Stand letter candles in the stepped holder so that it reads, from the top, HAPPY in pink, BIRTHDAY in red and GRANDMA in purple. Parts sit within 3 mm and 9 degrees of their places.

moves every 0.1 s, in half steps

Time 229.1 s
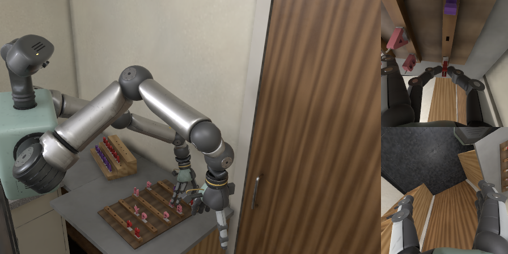C527 R527677447500600500459500591126t500425645i523574647m500574647r477574647e466588490 L518768595524591467574505567007t500513645i523402633m500489647r477398629e433668597

Lt500497498i500496497m500506497r500501501
Lt500494497i500499499m500512494r500506505
Lt500491496i500503503m500514493
Li500507505m500513494r500506505
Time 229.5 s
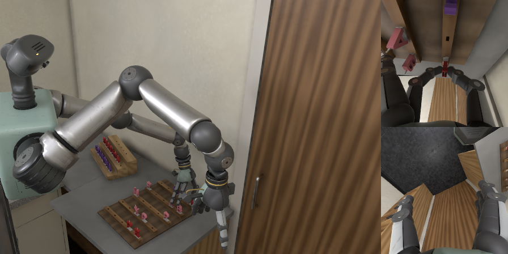C527 R527677447500600500459500591126t500425645i523574647m500574647r477574647e466588490 L518768595524591467574505567005t500513644i523403634m500490646r477402633e433668597

L492484499i500506505r500506505
L492470499i500507505r500506505
L490460502i500507504r500507505
L484454504500502500500i500505503
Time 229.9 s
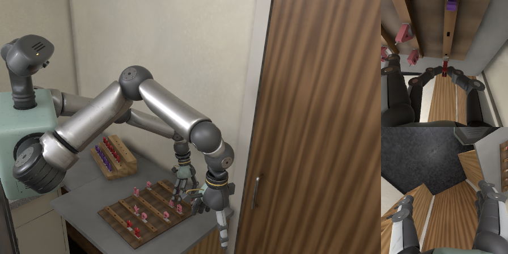C527 R527677447500600500459500591126t500425645i523574647m500574647r477574647e466588490 L517762595524591467574505568005t500513644i523412640m500490646r477409639e431665603

L468454517i500505503
L452458528500502500500i500507504r500503502
L435466540498504500500
L423470550498506500500
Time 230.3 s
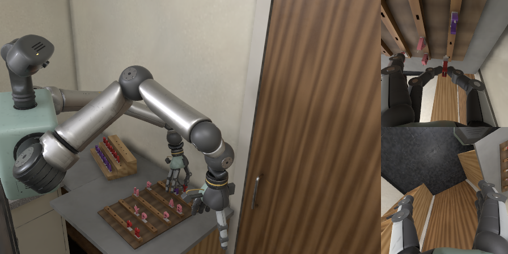C527 R527677447500600500459500591126t500425645i523574647m500574647r477574647e466588490 L506754602523591466575505566005t500513644i523418643m500490646r477413641e421660620

L415476556498506500500
L412478560498506500500
L410484560500506500500i500502501
L408486561500506500500
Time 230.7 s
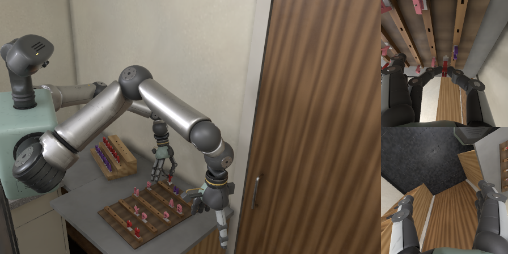C527 R527677448500600500459500591126t500425645i523574647m500574647r477574647e466588490 L487750616522591465578505563005t500513644i523419644m500490646r477413641e403656635

L410488558498506500500
L410488560498506500500e430480533
L410490558498506500500e434478528
L410488558500506500500
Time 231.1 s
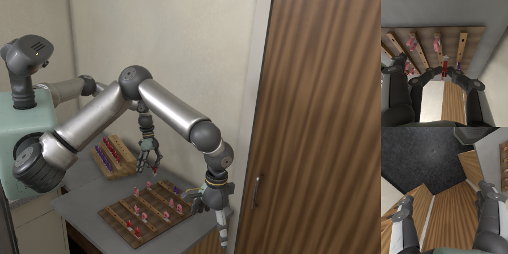C527 R527677448500600500459500591126t500425645i523574647m500574647r477574647e466588490 L467748629521591464580505559005t500513644i523420645m500490646r477413641e386652644

L410488558500506500500
L410490558498506500500
L410490558498506500500
L410490558500506502500
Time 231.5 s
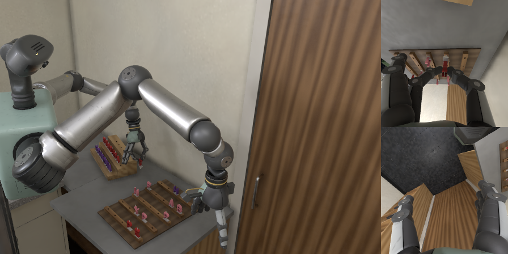C527 R526677448500600500459500591126t500425645i523574647m500574647r477574647e466588490 L448746643520591462583505556005t500513644i523420645m500490646r477413641e370649648

L412494558500506502500
L414498558500506500500
L419502553500506500500
L428506545500506500500
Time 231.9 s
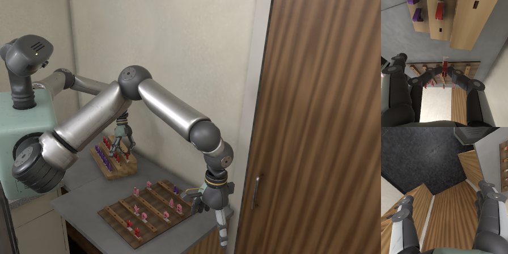C527 R526677448500600500459500591126t500425645i523574647m500574647r477574647e466588490 L429746656518591462586505552005t500513644i523420645m500490646r477413641e359647649

L441512537
L454518527500502502500
L470524517500502502500
L487524506
